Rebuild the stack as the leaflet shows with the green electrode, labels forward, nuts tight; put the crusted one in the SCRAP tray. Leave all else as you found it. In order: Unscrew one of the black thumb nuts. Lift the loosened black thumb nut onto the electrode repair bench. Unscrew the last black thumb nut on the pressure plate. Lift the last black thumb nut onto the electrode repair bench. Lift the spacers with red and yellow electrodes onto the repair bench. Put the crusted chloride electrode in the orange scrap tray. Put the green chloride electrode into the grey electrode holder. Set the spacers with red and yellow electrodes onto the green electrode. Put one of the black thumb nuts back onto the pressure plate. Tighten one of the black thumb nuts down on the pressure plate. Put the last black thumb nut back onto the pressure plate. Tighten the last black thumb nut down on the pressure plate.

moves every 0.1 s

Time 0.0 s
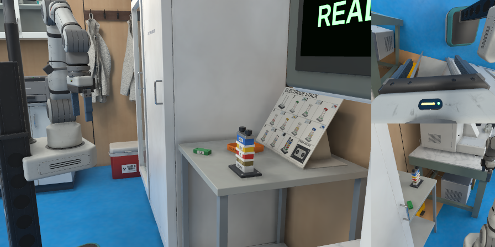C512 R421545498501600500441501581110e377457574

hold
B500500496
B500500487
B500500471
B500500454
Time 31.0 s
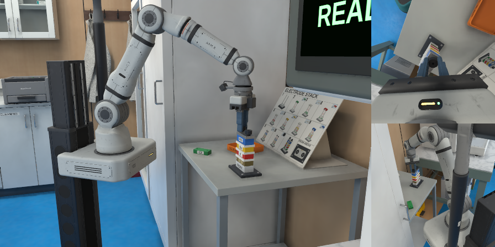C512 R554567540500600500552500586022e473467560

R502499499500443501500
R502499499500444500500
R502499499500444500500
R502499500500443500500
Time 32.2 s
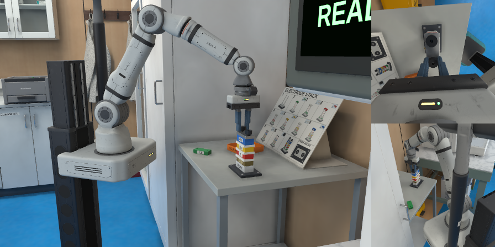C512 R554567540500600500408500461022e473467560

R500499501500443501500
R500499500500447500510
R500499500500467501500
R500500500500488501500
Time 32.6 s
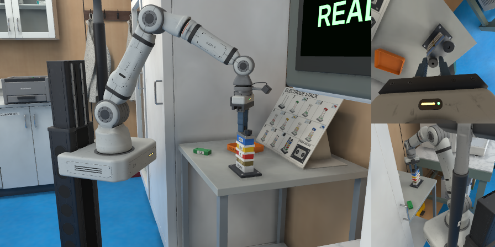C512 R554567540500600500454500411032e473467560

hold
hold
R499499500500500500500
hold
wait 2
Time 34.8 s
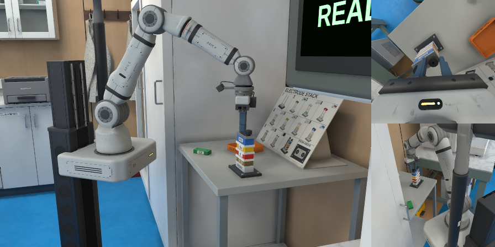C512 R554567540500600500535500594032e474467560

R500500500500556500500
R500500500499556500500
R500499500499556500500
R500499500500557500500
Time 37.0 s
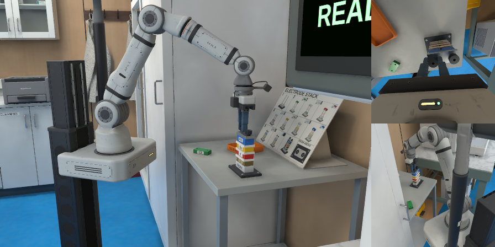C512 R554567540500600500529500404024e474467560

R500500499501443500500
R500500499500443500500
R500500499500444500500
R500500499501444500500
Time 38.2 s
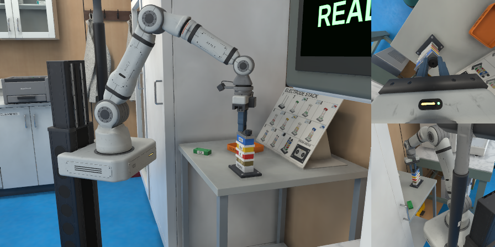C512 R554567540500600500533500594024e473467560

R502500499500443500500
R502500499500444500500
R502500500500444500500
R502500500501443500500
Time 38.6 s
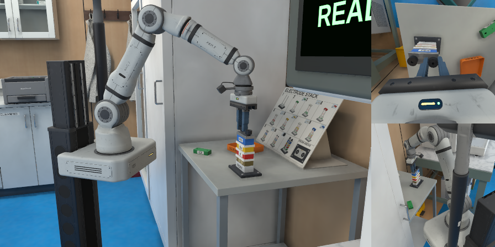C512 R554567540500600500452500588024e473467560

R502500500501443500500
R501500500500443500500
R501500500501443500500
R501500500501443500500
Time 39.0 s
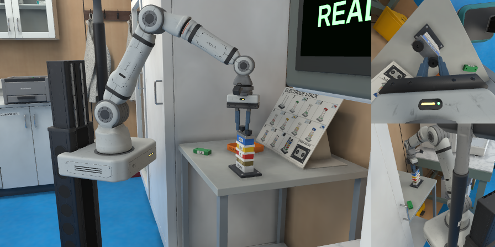C512 R554567540500600500403500523024e473467560

R501500500501444500500
R500500500500444500500
R500500500500443500500
R500500501500443500500
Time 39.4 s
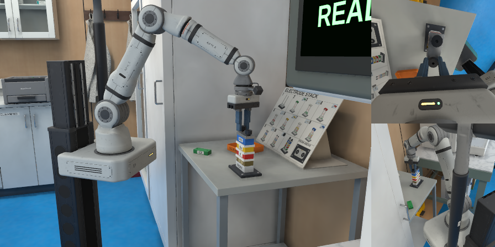C512 R554567540500600500418500443024e474467560

R500499500501447500500
R500498500501467500500
R500496500500488500500
hold
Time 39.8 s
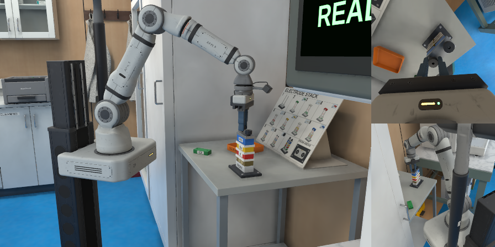C512 R554566540500600500456500410024e473467560

hold
hold
R499492499500506500500
R495486499500514500500
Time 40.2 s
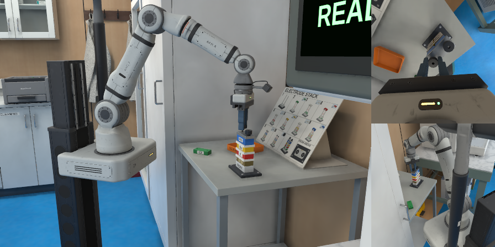C512 R554565540500600500453500412024e473466560

R486488496500527500500
R477496494500538500500
R473501493500545500500
R472505493500547500500
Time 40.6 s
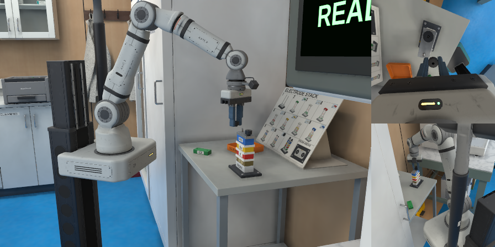C512 R546562538500600500416500446024e465463561

R476513494499548500500
R482521495499548501500
R489527497500548501500
R493529498500548500500
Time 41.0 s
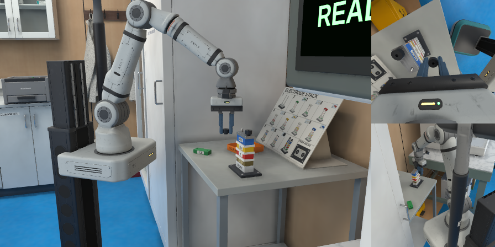C512 R538570535500600500401500514024e463462560

R494530499500548500500
R494529499500548500500
R494530499499548500500
R494529499499548500500
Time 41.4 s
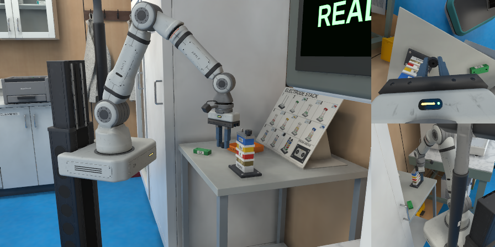C512 R535583535500600500434500576024e468465558

R494529499500548500500
R495529499500548500500
R496530499500548500500
R497529500499545500500
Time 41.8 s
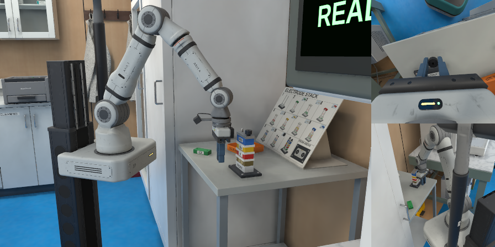C512 R533596534500600500500500600024e475469555

R498525500499533500500
R499520500500519499500
R499511500500509499500
R500503500500503500500
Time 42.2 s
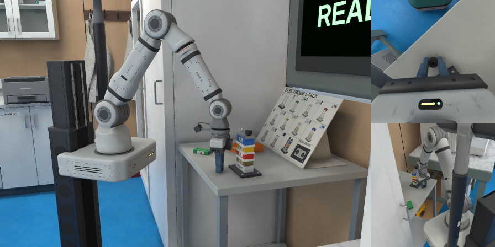C512 R533604534500600500533500594024e480472553

hold
hold
R500501500500499500517
hold
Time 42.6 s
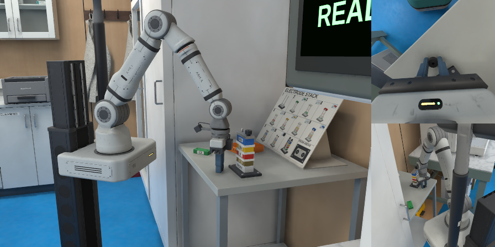C512 R533604534500600500534500594024e480472553

R500501500500500500500
hold
hold
hold
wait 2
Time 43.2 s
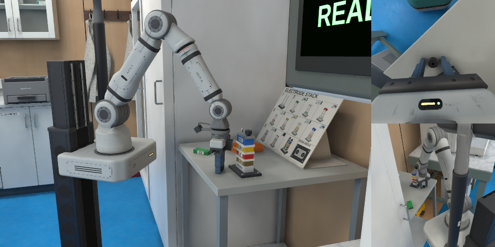C512 R533605534500600500534500594041e480472553

R500489500500501500500
R501477500500504500500
R502464499500509500500
R504456499500514500500
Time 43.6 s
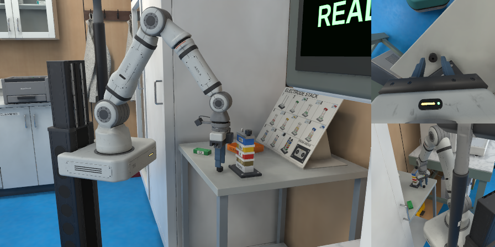C512 R533596534500600500540500592041e475468555

R507450499500517500500
R508448499500517500500
R508449499500517500500
R510452498500517500500
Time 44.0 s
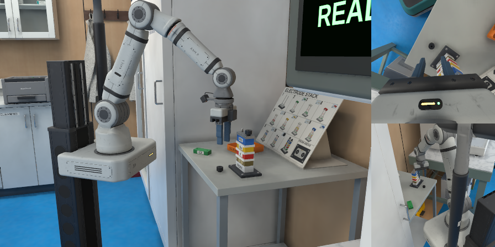C512 R536574534501600500561500579041e464463559

R518461495500516501500
R527473492500514501500
R537486488500514500500
R541494487500515500500
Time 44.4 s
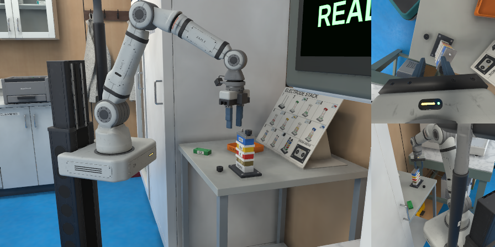C512 R547561531500600500577500563041e467464558

R533503489500513500500
R521511493500509500500
R509516497
R503517499
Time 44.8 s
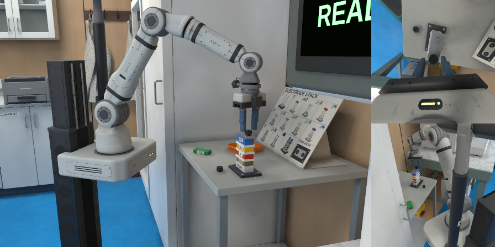C512 R557565527499600500585500552041e477470555

R500512500500500499500
hold
hold
R500499500500500500475
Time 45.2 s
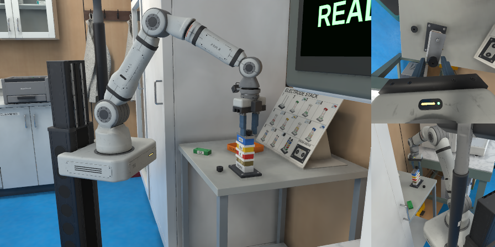C512 R557568527500600500586500552041e478470554

R500500500
hold
hold
hold
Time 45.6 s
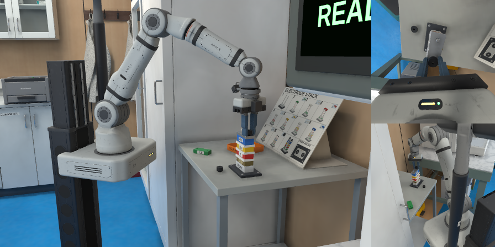C512 R557568527500600500586500552024e478470554

hold
hold
hold
R500500500500478500490
R500500500500455500500
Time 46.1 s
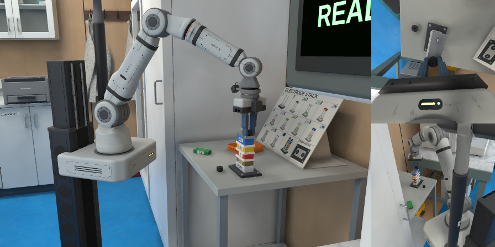C512 R557568527500600500579500562023e478470554

R500500500500446500500
R500500500500446500500
R500500500500446500500
R499499500500445500500
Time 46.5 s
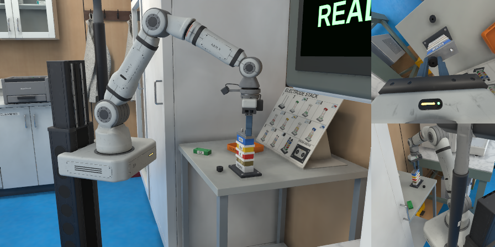C512 R557568527500600500511500599023e478470554

R499499500500445500500
R499499500500445500500
R499499499501445501500
R500500499501446501500
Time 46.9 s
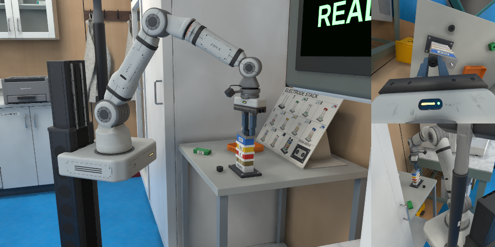C512 R557568528500600500435500576023e478470555

R500500499500446500500
R500500499500445500500
R500500499501445500500
R500500499501446500500
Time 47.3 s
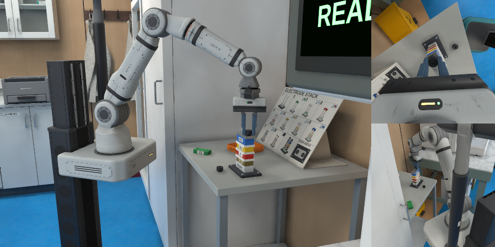C512 R557568528500600500400500506023e478470555

R500500499500446500500
R500500499500445501500
R500500499500445501500
R501500499500449500510
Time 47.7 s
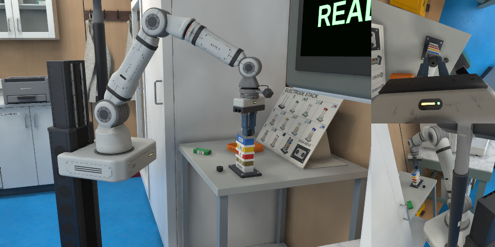C512 R557568528500600500426500432023e477470555

R501500499500468500500
R501500499500488501500
hold
hold
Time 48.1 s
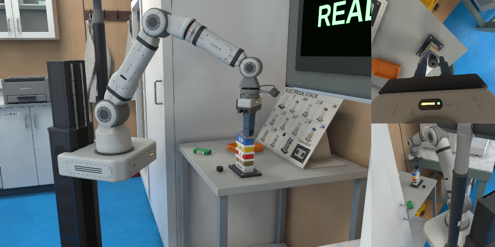C512 R557568527500600500449500414033e478470554

hold
R500499500500523500500
R500499500500547499500
R500500500499556499500
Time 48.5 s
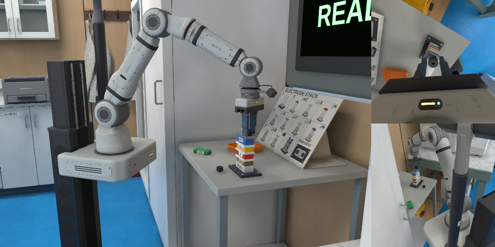C512 R557567527500600500424500436033e478470554

R499500500499556500500
R500500500500556500500
R500500500500557500500
R500500500500557500500
